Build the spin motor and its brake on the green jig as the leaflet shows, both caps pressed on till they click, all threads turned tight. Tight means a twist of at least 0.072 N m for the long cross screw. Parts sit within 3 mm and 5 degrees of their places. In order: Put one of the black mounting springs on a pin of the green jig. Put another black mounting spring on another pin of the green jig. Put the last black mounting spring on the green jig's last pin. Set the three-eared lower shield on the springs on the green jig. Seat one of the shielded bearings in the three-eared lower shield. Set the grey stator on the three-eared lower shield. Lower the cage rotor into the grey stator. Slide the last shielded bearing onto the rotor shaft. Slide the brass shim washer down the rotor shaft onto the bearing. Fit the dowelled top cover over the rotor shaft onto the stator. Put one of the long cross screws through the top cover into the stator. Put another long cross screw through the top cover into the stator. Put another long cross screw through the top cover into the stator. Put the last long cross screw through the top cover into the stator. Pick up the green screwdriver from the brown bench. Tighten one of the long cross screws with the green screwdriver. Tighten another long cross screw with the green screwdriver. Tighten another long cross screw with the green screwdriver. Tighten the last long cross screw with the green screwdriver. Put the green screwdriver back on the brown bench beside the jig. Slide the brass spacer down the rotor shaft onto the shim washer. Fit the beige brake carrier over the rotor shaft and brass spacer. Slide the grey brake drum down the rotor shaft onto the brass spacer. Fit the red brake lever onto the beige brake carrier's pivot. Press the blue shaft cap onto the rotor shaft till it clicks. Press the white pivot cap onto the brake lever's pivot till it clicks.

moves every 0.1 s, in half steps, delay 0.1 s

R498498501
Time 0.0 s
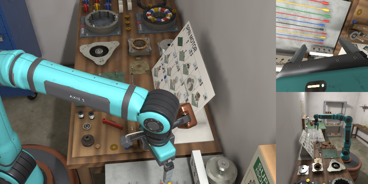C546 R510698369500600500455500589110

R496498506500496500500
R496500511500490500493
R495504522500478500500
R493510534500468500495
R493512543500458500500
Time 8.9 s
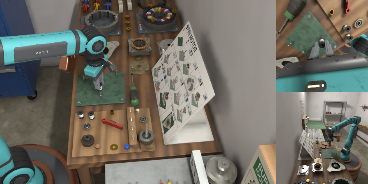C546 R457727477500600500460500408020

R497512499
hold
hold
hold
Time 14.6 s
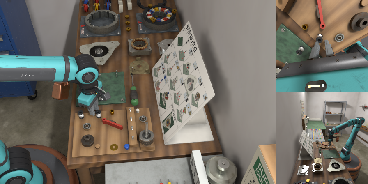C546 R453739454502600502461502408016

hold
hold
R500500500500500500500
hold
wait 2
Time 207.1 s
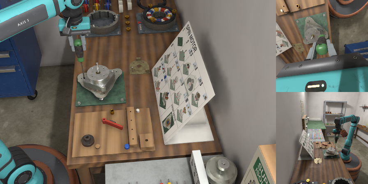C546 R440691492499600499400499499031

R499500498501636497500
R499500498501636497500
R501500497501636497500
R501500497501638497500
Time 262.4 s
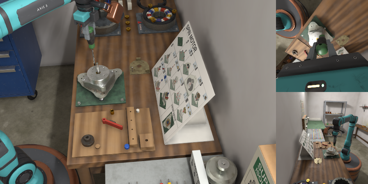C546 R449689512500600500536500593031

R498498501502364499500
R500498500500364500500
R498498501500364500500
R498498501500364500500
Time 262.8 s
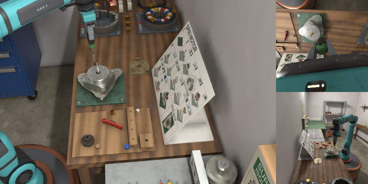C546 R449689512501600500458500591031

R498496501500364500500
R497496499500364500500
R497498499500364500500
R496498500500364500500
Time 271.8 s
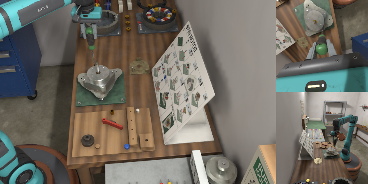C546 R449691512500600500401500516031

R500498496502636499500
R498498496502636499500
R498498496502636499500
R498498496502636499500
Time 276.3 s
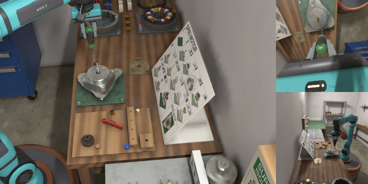C546 R449690513501600501404501472031

R497498497498364501500
R497498497500372500500
R497498497500410500500
R497498499500452500500
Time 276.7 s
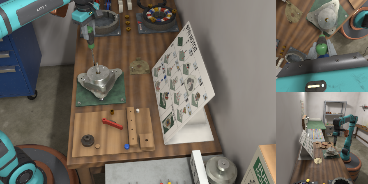C546 R448690513500600501453501412031

hold
hold
R499496498
hold
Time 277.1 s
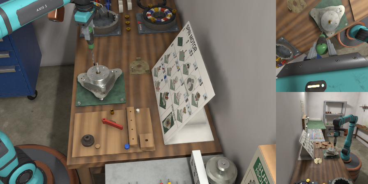C546 R448690513500600501473501404031

hold
R498498496
R500502496500508500500
R501508497500522500500
R501510497500552500500
R500506500500588500500
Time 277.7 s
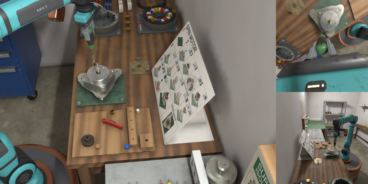C546 R449691512500600500465501406031

R500500500500616500500
R500498500500630500500
R501498497502634499500
R501498497502636499500
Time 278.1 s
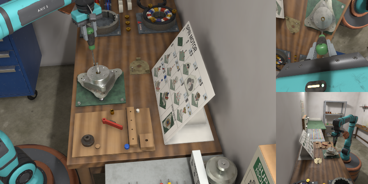C546 R449691513500600500415500448031

R501498497502636499500
R501498497502636499500
R500498496502636499500
R500498496502636499500
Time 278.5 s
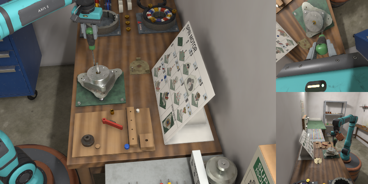C546 R449691512500600500403500526031

R500498496502636499500
R500498496502636499500
R498498496499620498500
R497498499500472500500
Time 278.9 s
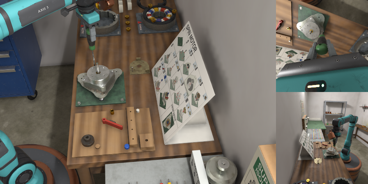C546 R450691512499600501451499587031

hold
hold
hold
R499498498
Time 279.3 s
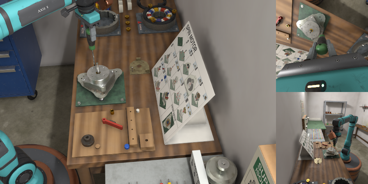C546 R449691512500600500435500576031

hold
R499496498500502500500
R499492498500508500500
R499484498500514500500
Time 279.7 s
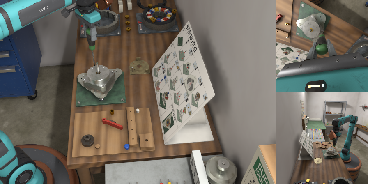C546 R450691512500600500434499575031

R499474498
R499470498500492500500
R497478499500448500500
R497488499500406500500
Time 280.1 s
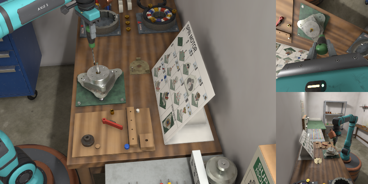C546 R450688512499600500435500576031

R497496499502378499500
R498498501502368499500
R498498501502364499500
R497498499500364500500
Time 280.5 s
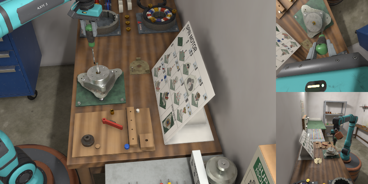C546 R450687512500600501401500516031

R497496499500364500500
R496496500500364500500
R496496500500364500500
R497498497500364500500
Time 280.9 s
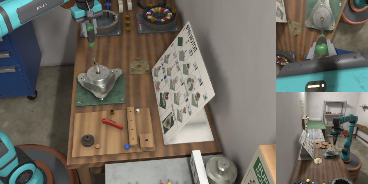C546 R449687512500600501420501440031

R497498497500364500500
R497498497500378500500
R497498499500418500500
R499498498
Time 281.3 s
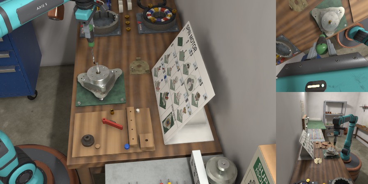C546 R449687512499600501484501401031

hold
R499496498499496498500
hold
hold
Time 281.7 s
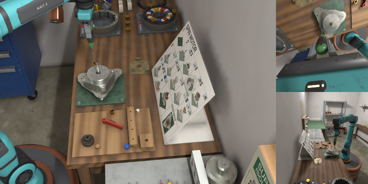C546 R449687512500600501495500400031

R499498498500500500500
hold
hold
R510496502500484500500
R526494504500470500500
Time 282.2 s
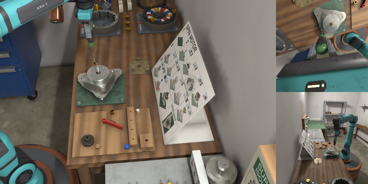C546 R449687512500600500495500400031

R555492502500458500500
R577492492500454500500
R585496469499454498500
R577500446499454498500
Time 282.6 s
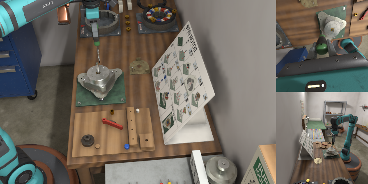C546 R457686513499600500516501401031

R554500439499460498500
R534500448499468498500
R516504467499480498500
R506506484
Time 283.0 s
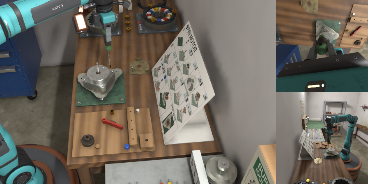C546 R468687505499600500540501408031

R499504494
hold
hold
R497498499
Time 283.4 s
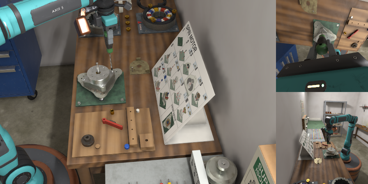C546 R468688503500600500543500410031

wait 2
R500500500
R500504500
R500508500500504500500
R498508501500510500500
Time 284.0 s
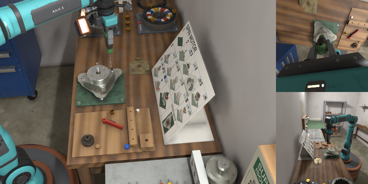C546 R469689503500600500543500410031

R497508499500522500500
R497508499500538500500
R499506498500572500500
R500502500501604502500
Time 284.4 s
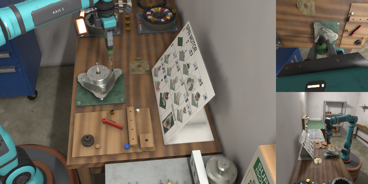C546 R469690503500600500529500404031

R500502500501626502500
R500502500501634502500
R500502500501636502500
R501502497501638502500
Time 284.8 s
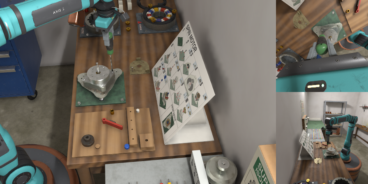C546 R469690503500600500458500409031

R501500497500638500500
R501500497500638500500
R500500496500638500500
R500500496500636500500
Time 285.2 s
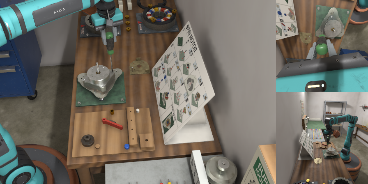C546 R469691503500600500405500469031

R498500496500636500500
R498500496500636500500
R498500495498638501500
R498500495500638500500
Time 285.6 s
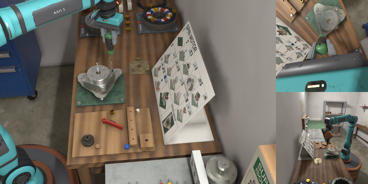C546 R470691503500600500412500547031

R496500495498638501500
R496500495498638501500
R497500497498636501500
R497500497499636503500
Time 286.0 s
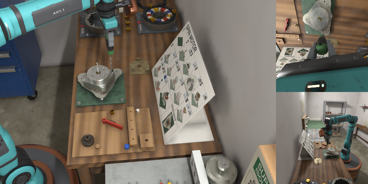C546 R470691502500600500474500597031

R495500498499636503500
R495500498498638501500
R495500498498638501500
R495500498499638503500
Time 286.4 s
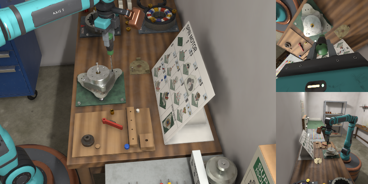C546 R469691502500600500553499585031

R496500500499636503500
R496500500499636503500
R496500500499636503500
R496500500501638502500
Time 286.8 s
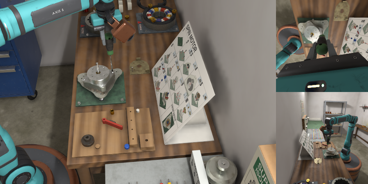C546 R469691502500600500598500520031

R496500502501638502500
R496500502499630503500
R498500501499592503500
hold
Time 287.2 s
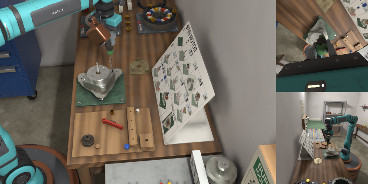C546 R469691503501600500583500445031

R497500499501516502500
hold
hold
hold
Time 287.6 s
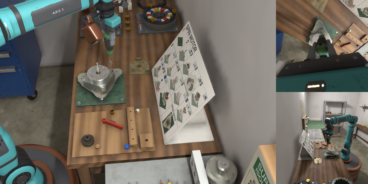C546 R469691503500600500575500434031

R497490499501484502500
R499484498501464502500
R499482498500426500500
R499488498500396500500
R498494496500374500500
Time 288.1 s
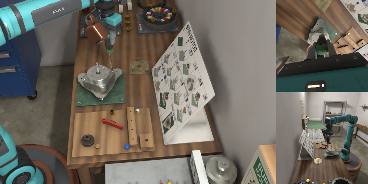C546 R469689503499600500586501449031

R498498496500368500500
R500498496502366499500
R501498497502364499500
R499496498502364499500
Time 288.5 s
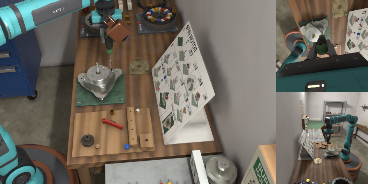C546 R469689503499600500597501523031

R499498498501364497500
R499498498501364497500
R499498498502364499500
R500498500502364499500
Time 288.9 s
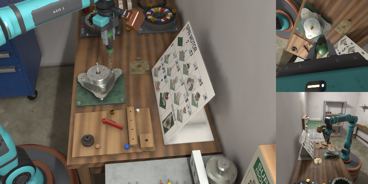C546 R469689502500600500551500586031

R500498500500364500500
R500498500500364500500
R500498500500364500500
R500498500501364502500
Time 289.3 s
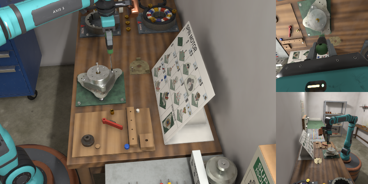C546 R469689503500600499473501596031

R499498498503364501500
R499498498501364502500
R497498499501364502500
R498498501500364500500
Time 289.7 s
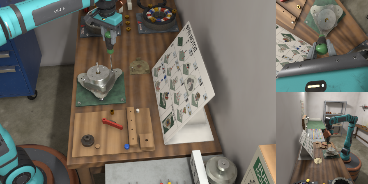C546 R469689503500600500412500547031

R498498501500364500500
R498498501500364500500
R497498499501364502500
R497498499501364502500
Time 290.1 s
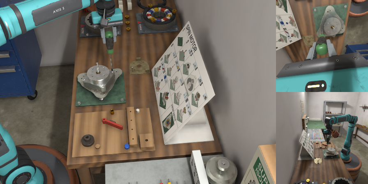C546 R469689503500600500405500468031

R497498499500372500500
R497498499500408500500
hold
hold
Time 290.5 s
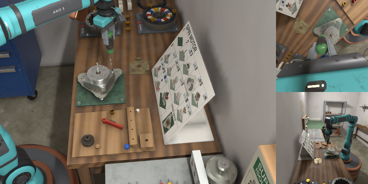C546 R469689503500600500451500413031

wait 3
R499496498
R499498498500502500500
R501502497500514500500
R499508498500534500500
